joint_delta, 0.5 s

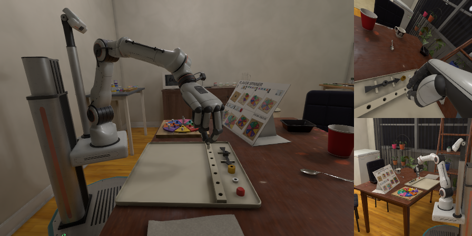R joints 51 18 89 -33 46 21, 470 -548 111, 0 -1 -100, 32 -95 1, 3, tips 21 53 176, 34 76 178, 9 78 178, -14 60 80, -31 59 72. Torso joints 286. Base. Camera 214 -1045 336, 27 93 -26, 96 -29 -4

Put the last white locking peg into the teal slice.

R393386639519475494497t502509498i499494498m500496498r499502500l501500500
